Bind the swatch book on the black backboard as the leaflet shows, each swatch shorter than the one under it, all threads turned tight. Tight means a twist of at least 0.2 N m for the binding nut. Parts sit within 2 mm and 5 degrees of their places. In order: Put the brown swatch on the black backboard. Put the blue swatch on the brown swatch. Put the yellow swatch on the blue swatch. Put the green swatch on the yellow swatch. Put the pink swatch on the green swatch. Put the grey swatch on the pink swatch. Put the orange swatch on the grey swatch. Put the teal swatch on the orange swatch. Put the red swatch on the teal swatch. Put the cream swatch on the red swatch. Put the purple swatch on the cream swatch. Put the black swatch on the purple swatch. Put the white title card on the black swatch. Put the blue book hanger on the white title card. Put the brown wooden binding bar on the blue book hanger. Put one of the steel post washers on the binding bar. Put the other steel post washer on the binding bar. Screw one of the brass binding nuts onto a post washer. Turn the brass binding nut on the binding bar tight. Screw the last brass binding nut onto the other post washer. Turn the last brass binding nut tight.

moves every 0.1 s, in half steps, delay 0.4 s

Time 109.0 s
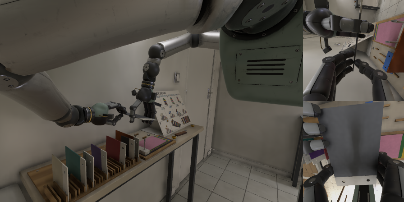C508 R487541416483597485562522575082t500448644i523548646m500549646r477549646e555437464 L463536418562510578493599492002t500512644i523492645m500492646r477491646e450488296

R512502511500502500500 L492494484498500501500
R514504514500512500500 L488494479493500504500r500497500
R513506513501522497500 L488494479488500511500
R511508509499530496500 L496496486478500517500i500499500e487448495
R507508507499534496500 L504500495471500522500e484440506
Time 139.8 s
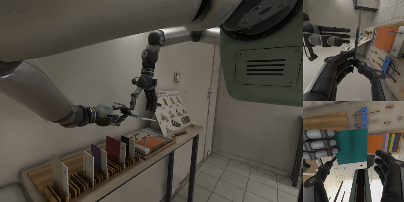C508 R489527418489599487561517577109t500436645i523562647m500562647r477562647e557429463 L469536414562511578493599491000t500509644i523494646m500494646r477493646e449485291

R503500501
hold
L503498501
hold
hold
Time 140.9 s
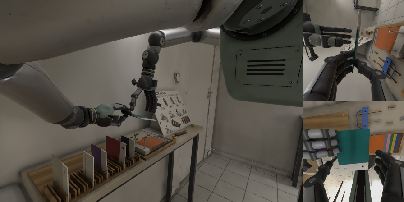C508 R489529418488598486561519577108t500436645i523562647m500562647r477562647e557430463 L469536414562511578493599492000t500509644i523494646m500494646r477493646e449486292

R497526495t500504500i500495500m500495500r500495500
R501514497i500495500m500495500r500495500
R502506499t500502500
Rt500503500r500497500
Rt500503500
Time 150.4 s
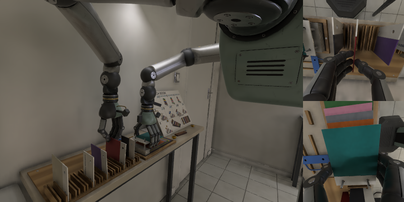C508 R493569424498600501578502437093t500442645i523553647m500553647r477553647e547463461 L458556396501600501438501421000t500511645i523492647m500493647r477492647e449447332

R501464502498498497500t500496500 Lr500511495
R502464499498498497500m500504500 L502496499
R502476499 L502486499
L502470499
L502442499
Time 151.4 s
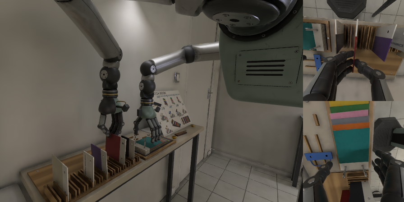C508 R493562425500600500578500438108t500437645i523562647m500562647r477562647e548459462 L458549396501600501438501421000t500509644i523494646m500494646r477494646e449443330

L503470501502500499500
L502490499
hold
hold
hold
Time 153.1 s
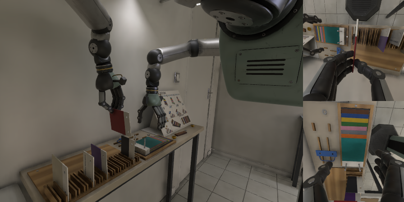C508 R499546431498600499587501451108t500437645i523562647m500562647r477562647e558447469 L460527399518596522441528425000t500509644i523494646m500494646r477494646e447438310

R503472498499464503500 L511512509530500477500
R494488484498464504500 L511512509530500477500e500544464
R489496476499464506500 L512510511530500477500e504542473
R488498475501462504500 L513510513531500474500e507548478
R489498476501462504500 L514512514531498474500e506552484
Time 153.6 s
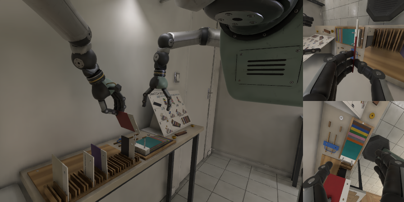C508 R505527438494600498598505483108t500437645i523562647m500562647r477562647e571431472 L463529402538580547450560438000t500509644i523494646m500494646r477494646e445451295

R488496479499464506500 L518510517530498477500
R490496478499464506500 L519510518532500476500
R490498478499466506500 L518510519532500476500
R486500476499464506500e484508494 L518512519530500477500
R484500472498464504500e480508492 L518512517528500477500
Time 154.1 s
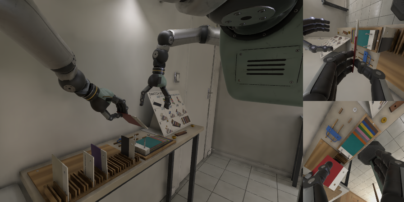C508 R502525432492600495598509518108t500437645i523562647m500562647r477562647e569429470 L466532406553554566467584458000t500509644i523494646m500494646r477493646e446464287

R482502469499464503500 L516508516523500480500
R480506467501464504500 L509504511517498486500
R482508466499464506500 L508502504510498493500
R482506466499466506500
R487504473499472506500
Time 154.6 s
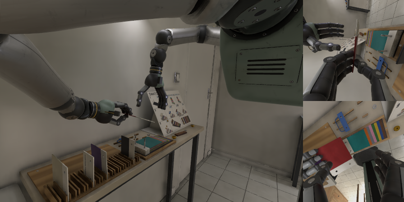C508 R498525426490599491586513550108t500437645i523562647m500562647r477562647e565430468 L470535411561521576487598484000t500508644i523494646m500494646r477493646e448479289

R491502482499480503500
R496500493
hold
R504500499
hold
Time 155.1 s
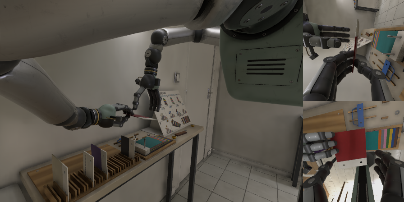C508 R492527417490599488565516575108t500437645i523562647m500562647r477562647e558430464 L471536412562510578493599492000t500508644i523494646m500494646r477493646e450485290

hold
hold
R503498501
hold
hold
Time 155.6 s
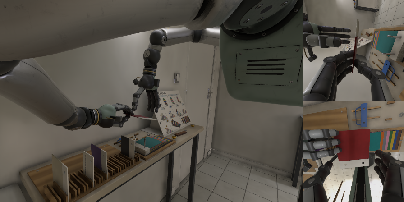C508 R491527416490599487562516577108t500437645i523562647m500562647r477562647e557430463 L471536412562511578493599492000t500508644i523494646m500494646r477493646e450485290

hold
hold
hold
L504498502m500513494
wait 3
R503508498498498504500
R503520498496498505500
R503534498494500506500
R501540494494502506500t500504500i500498500m500498500r500498500
R501540494495500503500t500507500i500495500m500495500r500495500
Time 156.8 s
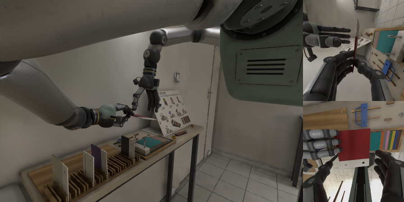C508 R491527416490599487562517577108t500437645i523562647m500562647r477562647e557430463 L471536413562511578493599492000t500508644i523494646m500494646r477493646e450485290

R498536494
R498526494t500504500i500495500m500495500r500495500
R499514496i500495500m500495500r500495500
R502504499
Rt500502500m500497500
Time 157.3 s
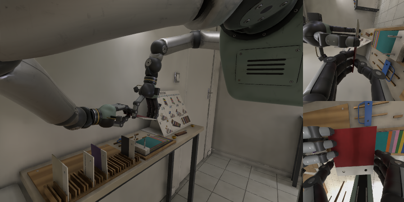C508 R491537415486597482560522577101t500441645i523559647m500559647r477559647e558437466 L472536413562511578493599492000t500508644i523494646m500494646r477493646e450485290

Rt500503500i500497500m500497500r500497500
Rt500503500i500495500m500495500r500495500
Rt500504500i500495500m500495500r500495500
Rt500499500i500499500m500495500r500495500
Rt500508501i500496501
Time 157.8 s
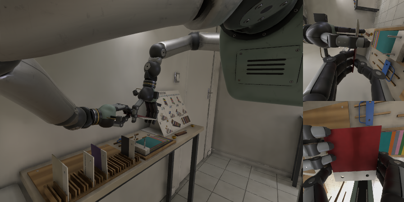C508 R490540414486597483560523577092t500444645i523554647m500554647r477554646e556440466 L472536413562511578493599492000t500508644i523494646m500494646r477493646e450485290

Rt500519501i500491501m500492501r500492501
Rt500528499i500487500m500489500r500489500
Rm500488501r500488501
Rt500526498i500486500m500486500r500486500
Rr500486500
Ri500486500m500486500
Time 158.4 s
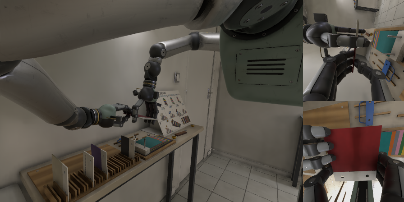C508 R490540414486597482560523577085t500447645i523550647m500550646r477549646e556440466 L471536413562511578493599492000t500508644i523494646m500494646r477493646e450485290

R504500499
hold
Lt500489495i500506497m500507497r500505498
Lt500499500i500500501m500501500r500501500
Lt500501500i500499500m500499500r500499500
hold
Lt500500499i500499499m500499499r500499499
Lt500500499i500499499m500499499r500499499
Lt500504499i500495500m500495500r500495500
R503498501 Lt500506500i500494501m500494501r500494501
Lt500507500i500494501m500494501
Lt500504501
R505500504 L499496496t500503500i500496500m500496500r500497500
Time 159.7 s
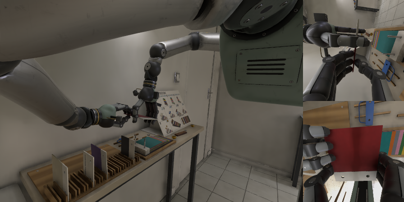C508 R490541414486597482560523577083t500448645i523548646m500548646r477548646e556440466 L471536413562511578493599492002t500511645i523492646m500492646r477492646e450485290

R508502509500502500500 L494494487
R513504513500508500500 L485494474497500502500t500501500r500498500
R513506513501516497500 L477494462491500508500
R509508511502526496500 L473498453483500514500
R504508507501532494500 L473502449476500518500
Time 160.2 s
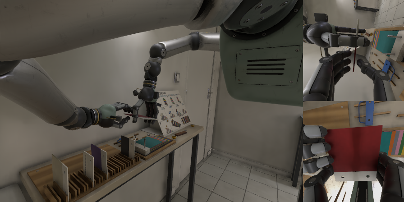C508 R490541414486597483560523577083t500448645i523548646m500548646r477548646e556440466 L471536412562511578493599492015t500517645i523485647m500485647r477486646e450485290

R503508505501536494500 L473504446472502523500
R501508504501536494500 L473504446469502526500e495436482
R502510503501536494500 L473506446468500524500
R503510505501538494500 L474506447468500524500
R502510503501538494500e487506492 L474506447468502524500
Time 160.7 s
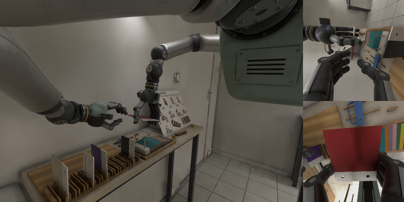C508 R492543417486598486574520564083t500448645i523548646m500548646r477548646e557442467 L464536402560525576484597480017t500518645i523483647m500483647r477484646e449476282

R501508504501536494500 L474506447469502526500
R502508506501536494500 L474506447469500526500
R503510505501536494500 L474506450468500524500
R502510503501536494500 L475508449468502524500
R501508504501536494500 L475512449468500524500
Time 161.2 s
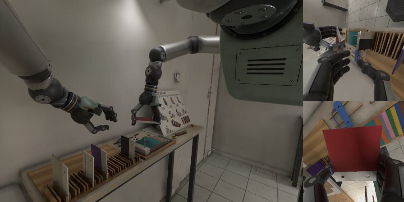C508 R492546418487599491593515534083t500448645i523548646m500548646r477548646e555445466 L456538387550558564464581454017t500518645i523483647m500483647r477484646e450462275

R501508504501538494500 L474512447469500526500
R502510503501538494500 L475512449469500526500e496474522
R502510503501536494500 L475512449468500524500e493472522
R503508505501536494500 L474512450468500524500
R503508505500536493500 L475512449468500524500
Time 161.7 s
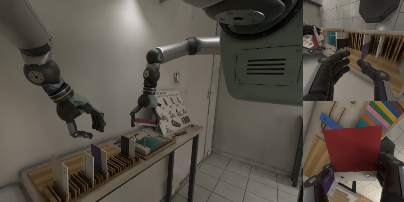C508 R492549420490599496600510501083t500448645i523548646m500548646r477548646e552448464 L448542372534583543448555434017t500518645i523483647m500483647r477484646e450455274

R502510506500538493500 L475512449469500526500
R501510504501536494500 L478512457473500521500
R502508503501536494500 L485508467480500516500
R502516503499532496500 L492504481486500512500
R502528503501522497500 L500500493
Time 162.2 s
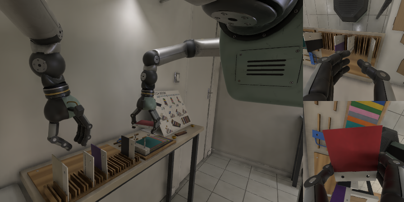C508 R492552421496600499594504466083t500448645i523548646m500548646r477548646e549452462 L440546357513598517439521423017t500518645i523483647m500483647r477484646e449449278

R504534502502514499500e490518492
R503532501
R502522499
hold
hold
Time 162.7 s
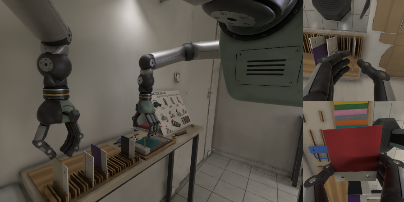C508 R491557422500600500579500439083t500448645i523548646m500548646r477548646e547457461 L435548349500600501438501422017t500518645i523483647m500483647r477484646e448447282

hold
hold
hold
hold
hold
